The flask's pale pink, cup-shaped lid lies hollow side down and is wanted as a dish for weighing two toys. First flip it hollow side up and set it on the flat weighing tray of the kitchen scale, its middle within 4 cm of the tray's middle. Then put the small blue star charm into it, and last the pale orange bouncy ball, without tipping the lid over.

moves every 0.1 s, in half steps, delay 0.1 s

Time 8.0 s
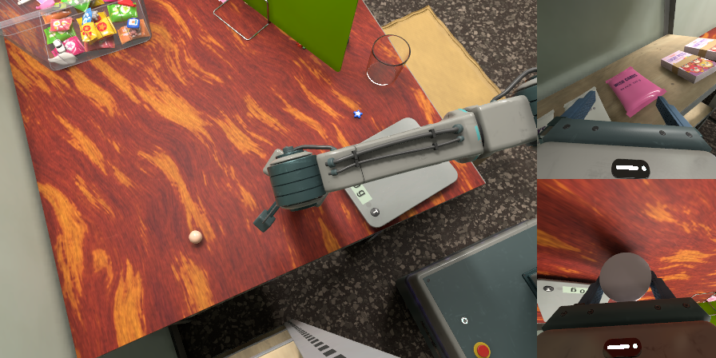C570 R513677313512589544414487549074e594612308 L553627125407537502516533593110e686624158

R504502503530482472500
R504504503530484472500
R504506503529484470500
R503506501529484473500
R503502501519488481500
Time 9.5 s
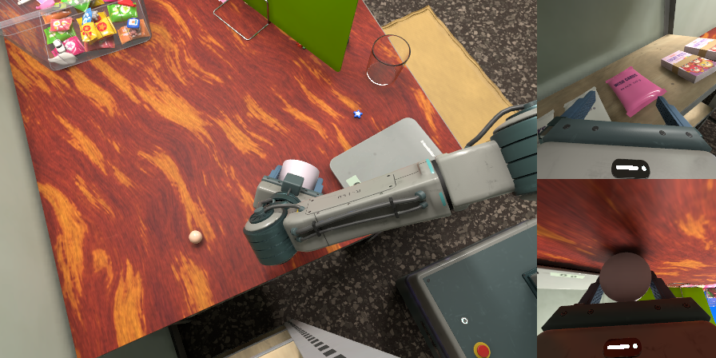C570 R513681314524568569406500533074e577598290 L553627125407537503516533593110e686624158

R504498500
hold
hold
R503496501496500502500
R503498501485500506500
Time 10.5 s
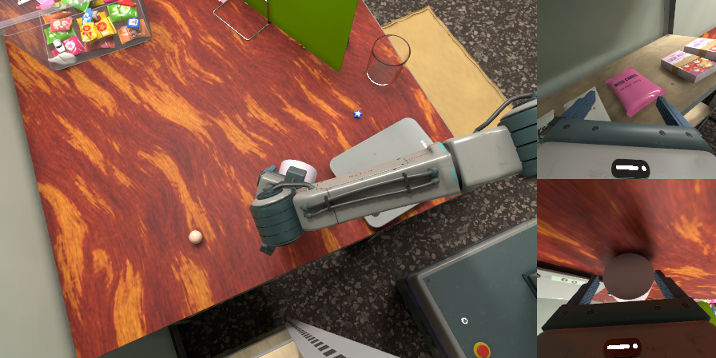C570 R514682313518584551405500533100e590610303 L553627125407537503516533593110e686624158

R500500496454500516500
R500500496453500514500
R499500494453500514500
R500500496453500514500
R500500496454500516500
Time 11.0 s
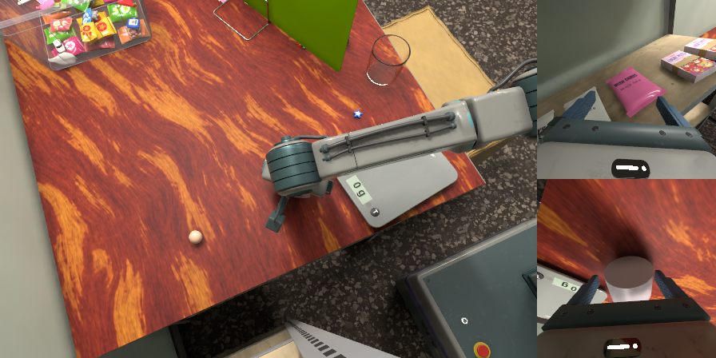C570 R513683312506599516405501532100e598613319 L553627125407537503516533593110e686624158

R500498496454500516500
R500498496454498516500
R500498496454498516500
R500498496454500516500
R500496496453500514500
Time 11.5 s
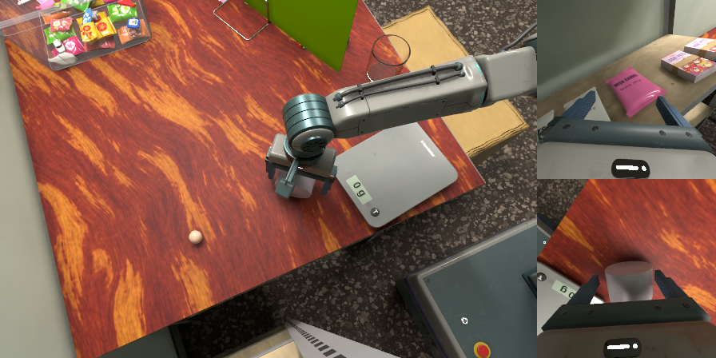C570 R513683311496599485405500530100e604612334 L553627125407537503516533593110e686624158

R500496496453500514500
R498496496454500516500
R500496496454500516500
R500494496454500516500
R501494497454500516500
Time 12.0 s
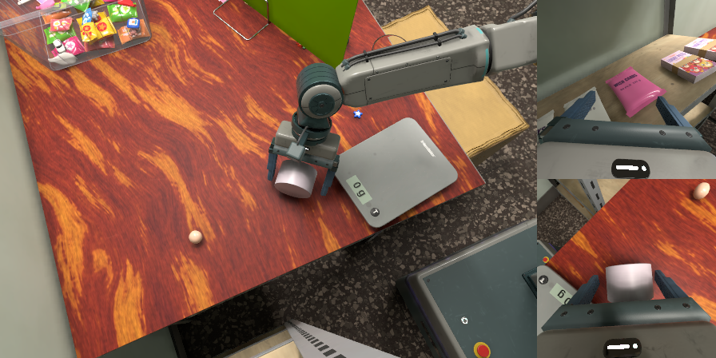C570 R512683309484585449405500530100e608609343 L553627125407537503516533593110e685624158

R501494497456500515500
R501494497467500511500
R499494498
hold
hold
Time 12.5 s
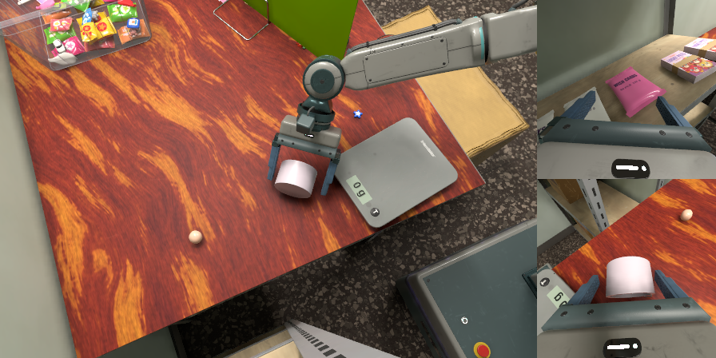C570 R512682309479571433405500530100e607608344 L553627125407537503516533593110e685624158

hold
hold
hold
R504498498
hold
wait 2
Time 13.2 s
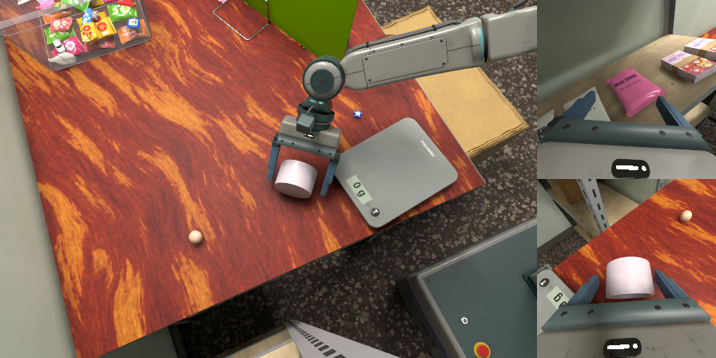C570 R512682309479571433405500530100e608609344 L553627125407537503516533593110e685624158

R500496500
R496496500500500500460
R496496500500500500460
R497496499500500500460
R502498499500500500460
R503496501500500500460
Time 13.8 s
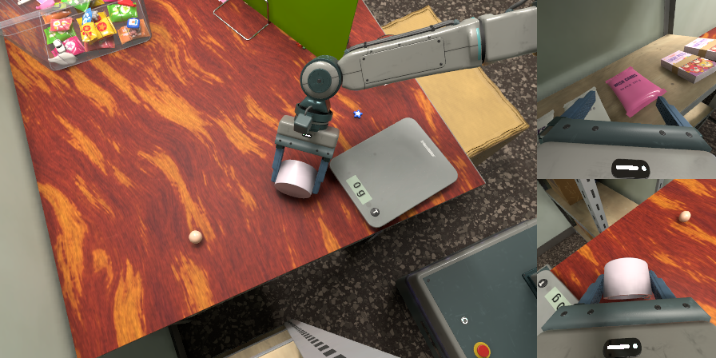C570 R511682309479571433405500530073e606608344 L553627125407537503516533593110e685624158

R503496501500500500490
R503496501500500500490
R502498499500500500490
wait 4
R504484500514494497500
R504472500527490492500
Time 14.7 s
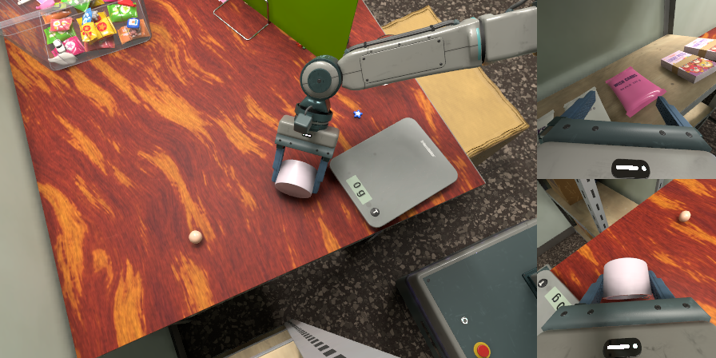C570 R511682309480572434404500529073e606608344 L553627125407537503516533593110e685624158

R504470503538488491500
R503476505542488489500
R505486504543488491500
R502490504543488491500
R502494504544488492500
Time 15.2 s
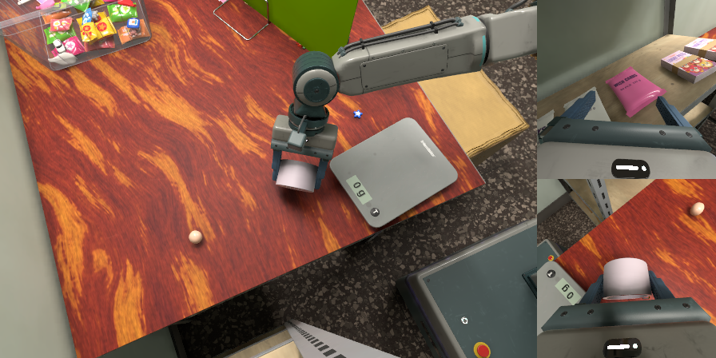C570 R512678310492591460402500519073e605608342 L553627125407537503516533593110e685624158

R502496504544488492500
R503496505545488494500
R503498505545488494500
R505498504545490494500
R504498503544490497500
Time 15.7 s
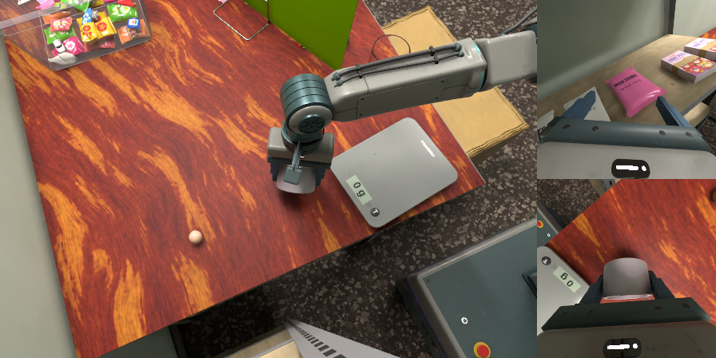C570 R512678311499600492401500511073e601611332 L553627125407537502516533593110e686624158

R502500504544488497500
R503500505544488497500
R503498505544488497500
R503494505545488499500
R500486504546488500500
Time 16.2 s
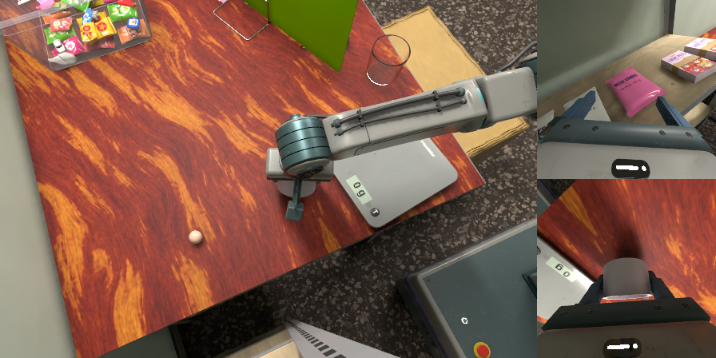C570 R512679312501598521400500503073e600614320 L553627125407537502516533593110e686624158

R502482504546488500500
R505480504544488501500
R512482505544488501500
R525486509543488504500
R542494511543490504500
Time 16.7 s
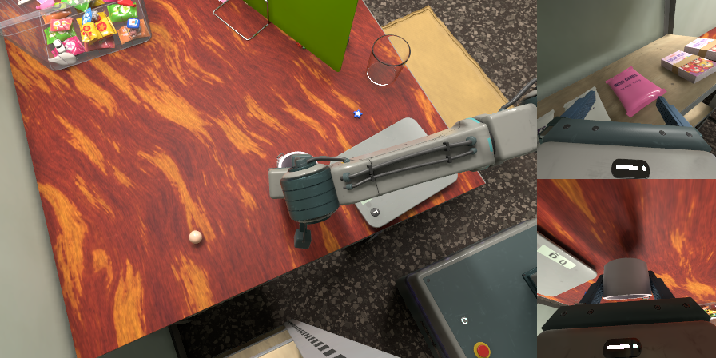C570 R513676313497586552400500494073e602617309 L553627125407537503516533593110e686624158

R566498517541490505500
R586502520539490504500
R606502520527488504500
R619500522514488501500
R627498524504488500500
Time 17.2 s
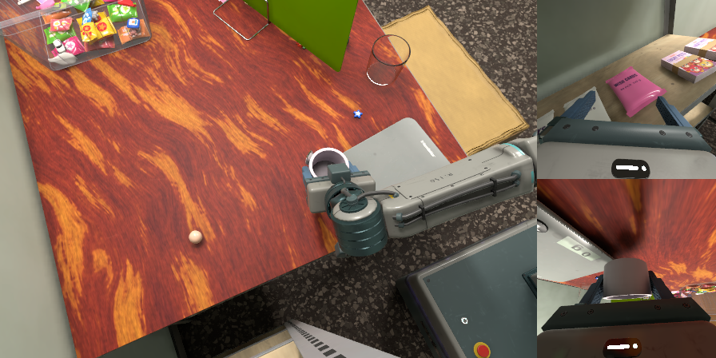C570 R534676318488570570401500484073e623625309 L553627125407537503516533593110e686624158

R630498525502490499500
R629500523500490500500
R625500521500488500500
R611498520500486500500
R590498515502486499500
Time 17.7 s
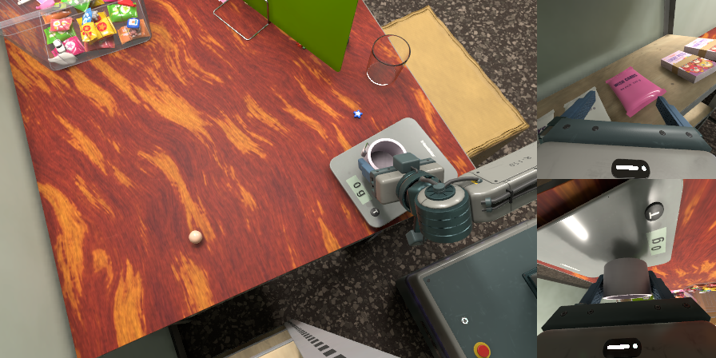C570 R559676322482571569403500476073e651628320 L553627125407537503516533593110e685624158

R558498510502490499500
hold
R508498502500498500500
hold
R501498502
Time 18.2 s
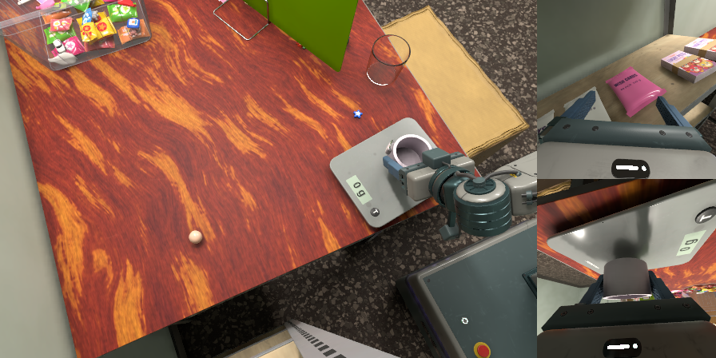C570 R566676323480570568404500471073e659627322 L553627125407537503516533593110e685624158

hold
hold
R501498502
hold
hold
R501510502
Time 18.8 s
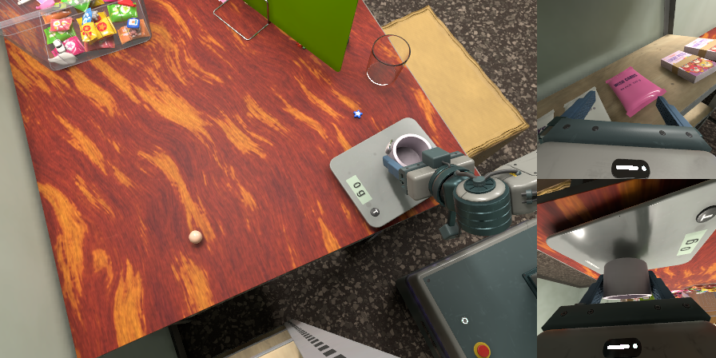C570 R566676323480570568404500471073e659627323 L553627125407537503516533593110e685624158

R501522502
R503528501
R503524501500500500527
R502514499
hold
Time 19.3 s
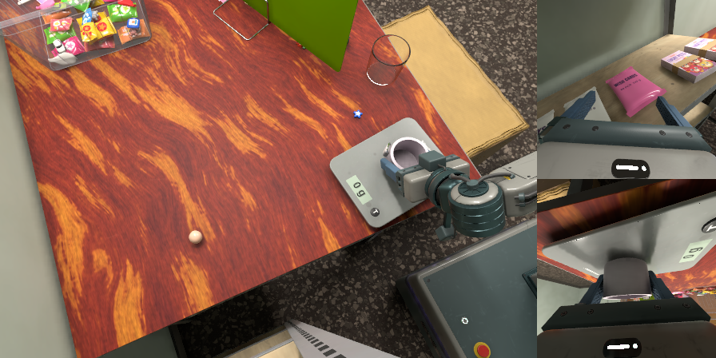C570 R566681323480570568404500471073e659627322 L553627125407537503516533593110e685624158

R500500500
hold
hold
hold
hold
R503472496496502500500
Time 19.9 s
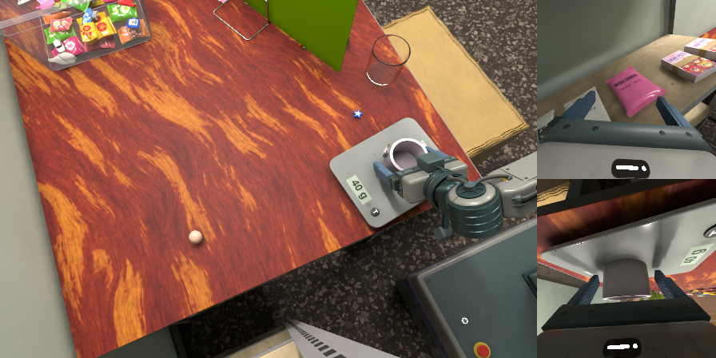C570 R566681323480570568404500471100e659627321 L553627125407537503516533593110e685624158

R503446496490504499500
R495428507478510498500
R486432524469516497460
R473452547461520496460
R465474562457522496460
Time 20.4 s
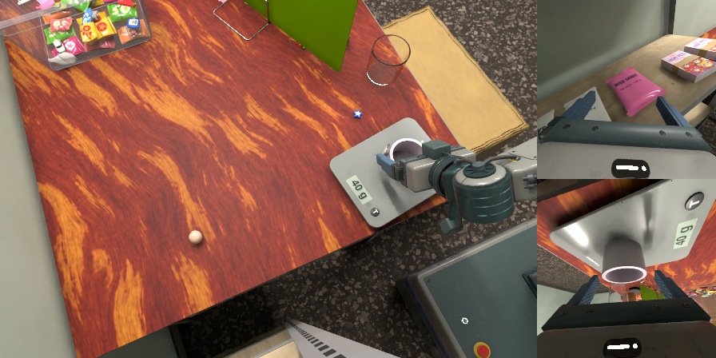C570 R564670325484579559403498478100e652623336 L553627124407537503516533593110e685624158

R461494571457522496500
R459506572457522496500
R461512571457522496460
R463516570457522496476
R464522567455522497500
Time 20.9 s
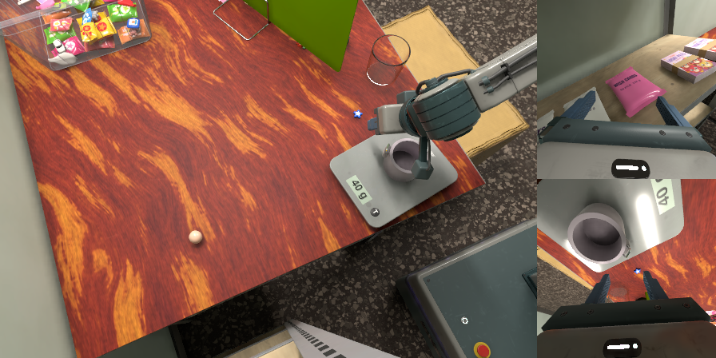C570 R555671341495595531400496496054e637605365 L553627125407537503516533593110e685624158

R465528565455522497500
R469536556458522498500
R476540545462520498500
R485530526475512500500
R494514510487506500500
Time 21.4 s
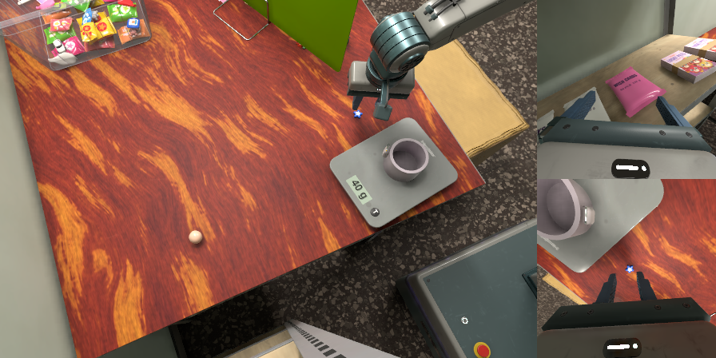C570 R549679353500600503401500512036e630594375 L553627125407537503516533593110e685624158

hold
hold
hold
hold
hold
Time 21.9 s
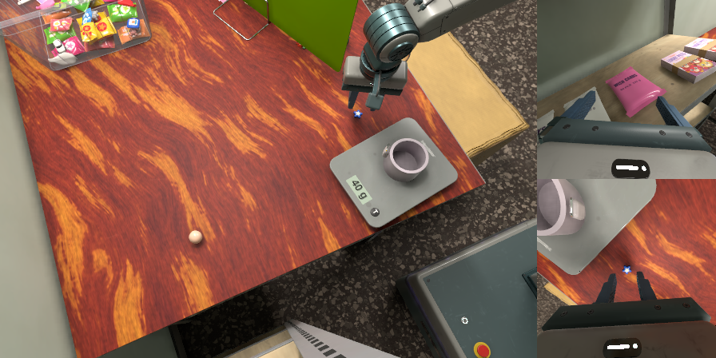C570 R548680353500600500401500513036e630594375 L553627125407537503516533593110e685624158

hold
hold
R503496496
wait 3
R500514500
R500532500
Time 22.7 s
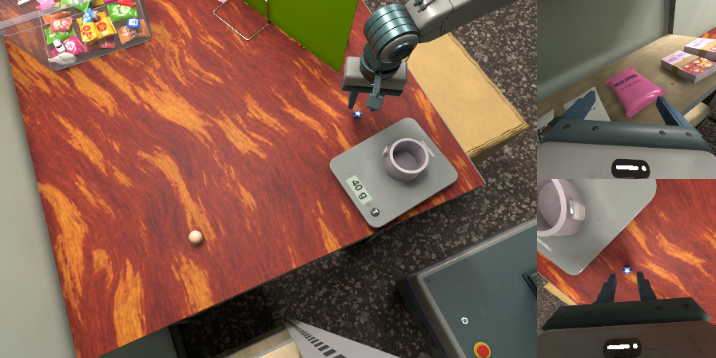C570 R548680353500600500401500513036e630594374 L553627125407537503516533593110e685624158

R500540500
R502536499
R502528499
R502524499
R502514499
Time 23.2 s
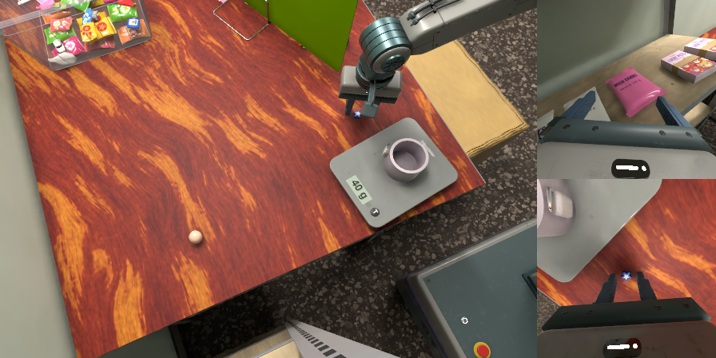C570 R548688353500600500401500513036e630600369 L553627125407537503516533593110e685624158

hold
hold
R502500499500500500480
hold
hold
hold
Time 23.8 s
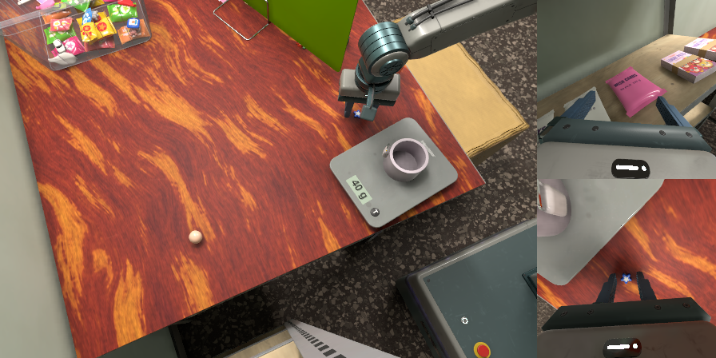C570 R548689353500600500401500513030e630600368 L553627125407537503516533593110e685624158

hold
hold
R502500499500500500494
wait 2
R503476501500502500500
R502450499498506501500
R505416493495516503500
R515398481491526505500
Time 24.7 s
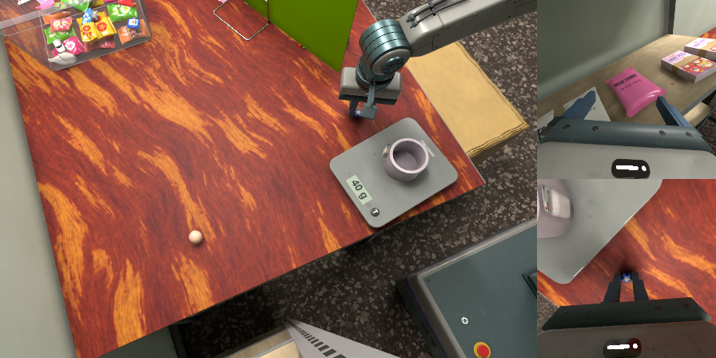C570 R547683353499600499401499517019e631596373 L552627125407537503516533593110e685624158

R529396461487532505500
R542408439484536504500
R554436419484536504500
R562460405484536504500
R566482400485536506500
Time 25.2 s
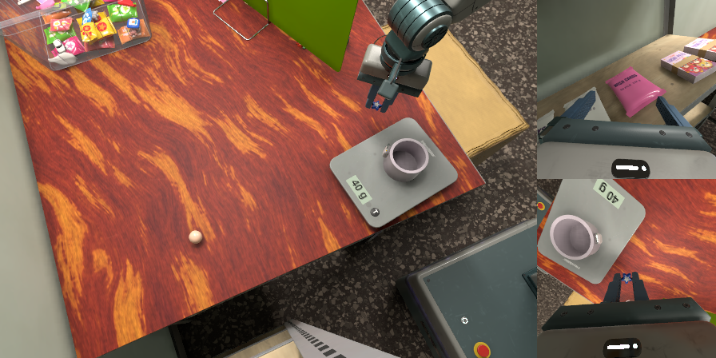C570 R556666340494599491409498541019e633579386 L553627125407537503516533593110e685624158

R566494400485534506500
R558504414488530504500
R547510431490524503500
R529508457494516501500
hold
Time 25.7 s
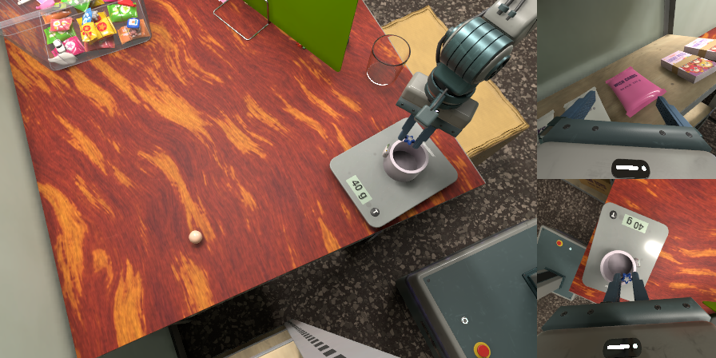C570 R567666323488598484419500559019e643587383 L553627125407537503516533593110e685624158

hold
hold
hold
R499516498500500500490
R497536495
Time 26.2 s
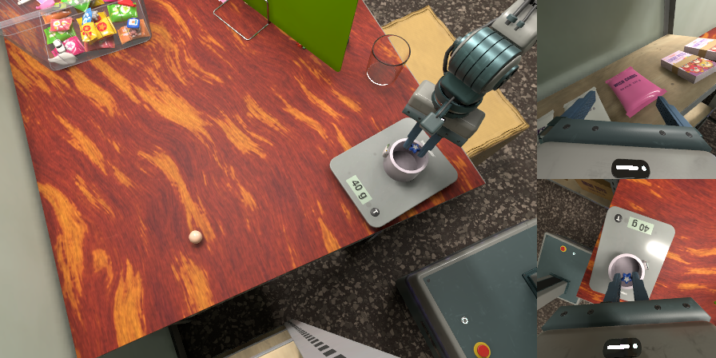C570 R567667322488598484420500560019e644588382 L553627125407537503516533593110e685624158

R495554491499500503500
R494558489
R494552489
R497542490
R498532492
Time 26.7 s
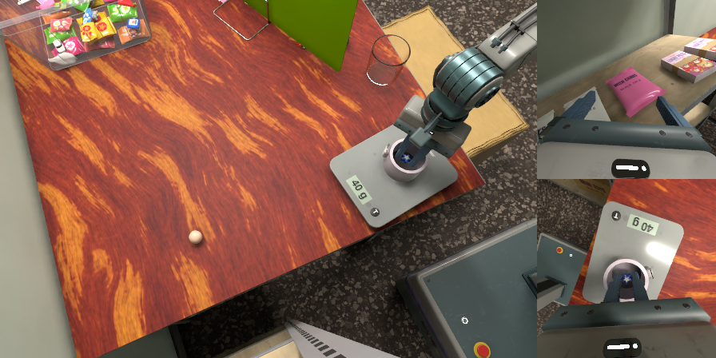C570 R566679320487598483420500560019e648600372 L553627125407537503516533593110e685624158

R499526494500500500510
R501516497502500499504
hold
R502500499
hold
